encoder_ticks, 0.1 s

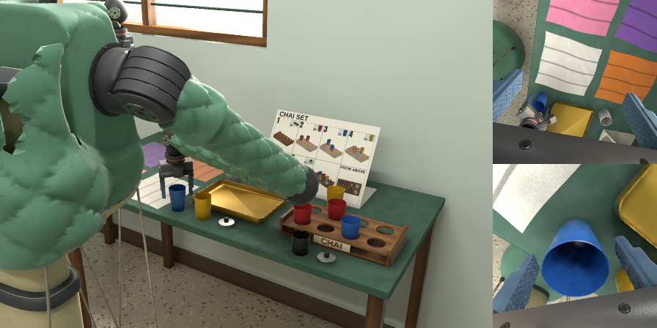R joints 48 24 -79 110 51 -95 35, 574 66 845, 0 0 -100, 71 -71 0, 84. L joints 89 66 -81 117 93 -97 -43, 679 362 1223, 0 0 -100, 100 -7 0, 110. Torso joints 822. Base. Camera -738 -871 1626, 82 42 -39, 46 -89 1
2590,2316,1152,3297,2625,965,2449,84,3059,2795,1127,3375,3102,946,1561,110,822,0,0,2048

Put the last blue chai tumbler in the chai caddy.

2591,2316,1152,3297,2627,965,2449,79,3059,2795,1127,3375,3102,946,1561,110,822,0,0,2048
